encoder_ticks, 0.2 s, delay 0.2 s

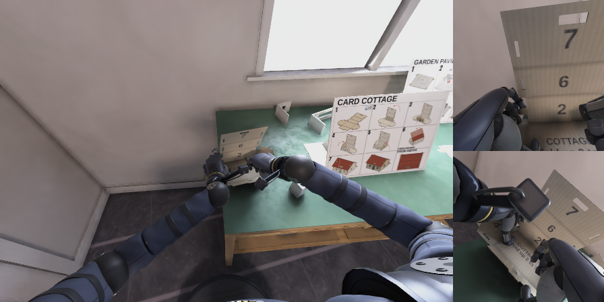R joints 17 50 -37 125 29 -63 35, 465 -179 38, 9 7 -99, 94 33 11, 26, tips 15 18 106, 16 76 107, 6 44 75, -10 40 66, -21 39 60. L joints 28 7 -64 91 -30 -64 105, 560 -87 14, 48 -43 -76, -86 -38 -33, 35, tips 18 -11 109, 15 -80 110, 6 -43 75, -10 -40 66, -22 -39 59. Torso joints 681. Base. Head -10 49. Camera 125 -14 590, 65 -12 -75, -18 -98 0
2240,2614,1626,3474,2378,1332,2446,26,15,18,106,16,76,107,6,44,75,-10,40,66,-21,39,60,2369,2123,1321,3085,1708,1316,3246,35,18,-11,109,15,-80,110,6,-43,75,-10,-40,66,-22,-39,59,681,0,0,2048,1932,2602

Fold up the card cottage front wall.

2273,2587,1644,3444,2385,1288,2478,25,15,19,105,16,76,107,6,44,75,-11,40,66,-21,39,60,2367,2123,1316,3075,1703,1322,3248,42,13,-4,108,15,-80,110,6,-43,74,-10,-40,67,-22,-39,60,680,0,0,2048,1933,2602
